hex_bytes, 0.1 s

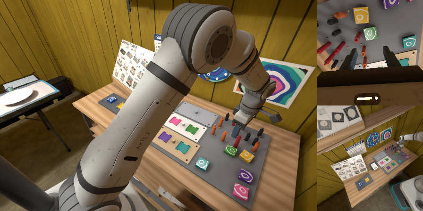R 323 502 437, -2 100 3, -76 0 -65, 61. Camera 660, -2 63 78, 100 4 0

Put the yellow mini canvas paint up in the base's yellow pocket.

8F27B988E801812819732
